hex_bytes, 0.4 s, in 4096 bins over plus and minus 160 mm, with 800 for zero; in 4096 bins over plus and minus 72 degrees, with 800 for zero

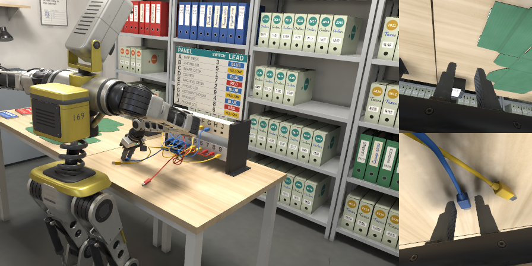R -310 625 1541, -36 90 26, -59 0 -81, 29. L -545 462 1687, 32 87 38, -76 0 65, 29. Base. Camera 647, 2 30 95, 100 -7 0

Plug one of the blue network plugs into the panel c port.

803801808800800800FFF800800800800800800BCA800800800
